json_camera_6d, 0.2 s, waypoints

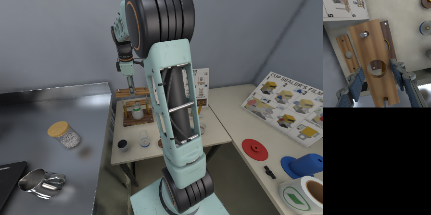R -170 -105 678, -4 66 75, 19 74 -65, 57. Base. Camera 669, 0 -70 -71
{"arm": {"position": [-0.170, -0.105, 0.678], "rotation": [0.981, -0.120, 0.152, 0.190, 0.738, -0.647], "gripper": 0.057}, "base": [0.000, 0.000, 0.000]}

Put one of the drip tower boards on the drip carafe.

{"arm": {"position": [-0.171, -0.079, 0.704], "rotation": [0.981, -0.139, 0.132, 0.192, 0.711, -0.677], "gripper": 0.045}, "base": [0.000, 0.000, 0.000]}
